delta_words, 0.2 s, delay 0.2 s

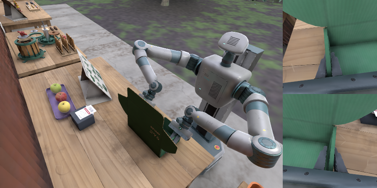R -9 830 700, -51 73 -45, -66 1 75, 20. L 183 838 486, -50 75 -43, -65 -1 76, 10. Base. Camera 868, 3 66 75, 100 -5 0

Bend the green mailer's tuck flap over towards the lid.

R left 2 up 4 tipnear 1 tipleft 1 L left 5 down 19 near 4 tipnear 3 tipleft 3 close 1 B500500500
